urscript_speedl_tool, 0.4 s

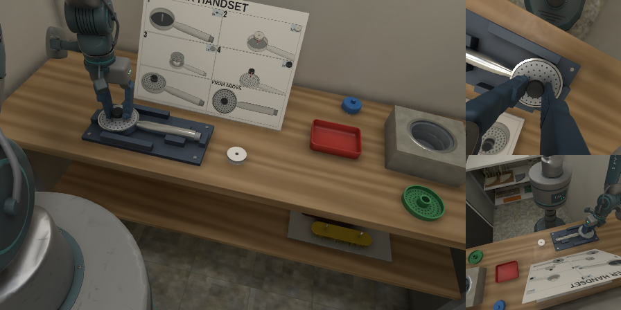R -247 589 653, 0 100 0, -100 0 7, 28. Base. Camera 642, 7 74 67, 100 -9 0

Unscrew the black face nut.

speedl(in_tool([0.028, -0.013, 0.000, 0.01, -0.01, -2.22]), a=5)
rq_move(203)
set_base([0.000, 0.000, 0.000])
